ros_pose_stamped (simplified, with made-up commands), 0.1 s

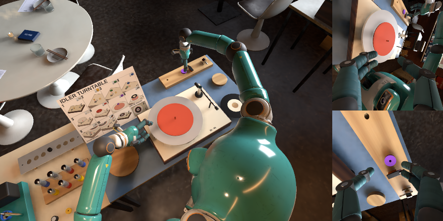R 531 -530 99, -2 0 -100, 62 -79 -1, 60, tips 0 -39 145, 12 38 146, -12 38 147. L 404 17 281, -13 -75 -64, -11 -63 76, 44, tips 0 31 145, 12 -30 147, -12 -30 146. Base. Camera 115 251 1063, 30 -40 -87, -84 -54 -4
right_pose: {position: {x: 0.5312, y: -0.5295, z: 0.0993}, orientation: {x: -0.945, y: -0.326, z: 0.009, w: 0.002}}
right_gripper: {position: 0.0602}
right_thumb: {thumb_x: 0.0000, thumb_y: -0.0391, thumb_z: 0.1452}
right_index: {index_x: 0.0115, index_y: 0.0380, index_z: 0.1465}
right_middle: {middle_x: -0.0115, middle_y: 0.0384, middle_z: 0.1465}
left_pose: {position: {x: 0.4036, y: 0.0173, z: 0.2809}, orientation: {x: 0.903, y: -0.078, z: -0.036, w: 0.420}}
left_gripper: {position: 0.0438}
left_thumb: {thumb_x: 0.0000, thumb_y: 0.0311, thumb_z: 0.1453}
left_index: {index_x: 0.0115, index_y: -0.0301, index_z: 0.1467}
left_middle: {middle_x: -0.0115, middle_y: -0.0296, middle_z: 0.1462}
base: {forward: 0.0000, left: 0.0000, turn_left: 0.000}

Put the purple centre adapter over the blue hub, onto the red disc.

right_pose: {position: {x: 0.5347, y: -0.5353, z: 0.0949}, orientation: {x: -0.945, y: -0.328, z: 0.006, w: 0.002}}
right_gripper: {position: 0.0605}
right_thumb: {thumb_x: 0.0000, thumb_y: -0.0386, thumb_z: 0.1453}
right_index: {index_x: 0.0115, index_y: 0.0377, index_z: 0.1466}
right_middle: {middle_x: -0.0115, middle_y: 0.0388, middle_z: 0.1466}
left_pose: {position: {x: 0.4033, y: 0.0174, z: 0.2810}, orientation: {x: 0.903, y: -0.078, z: -0.036, w: 0.421}}
left_gripper: {position: 0.0437}
left_thumb: {thumb_x: 0.0000, thumb_y: 0.0314, thumb_z: 0.1456}
left_index: {index_x: 0.0115, index_y: -0.0297, index_z: 0.1459}
left_middle: {middle_x: -0.0115, middle_y: -0.0298, middle_z: 0.1461}
base: {forward: 0.0000, left: 0.0001, turn_left: 0.000}
